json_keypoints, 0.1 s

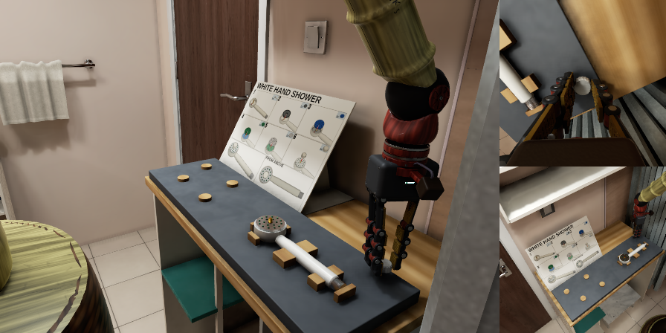R 620 -134 64, -1 0 -100, 87 -50 -1, 26. Camera 134 -407 422, 55 75 -36, 81 -58 2
{"arm": {"points": [620.9, -133.8, 183.7, 599.7, -122.4, 63.9, 640.0, -145.4, 63.6]}}

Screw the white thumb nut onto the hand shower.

{"arm": {"points": [612.0, -110.4, 206.9, 590.8, -105.0, 87.1, 630.8, -116.3, 86.8]}}
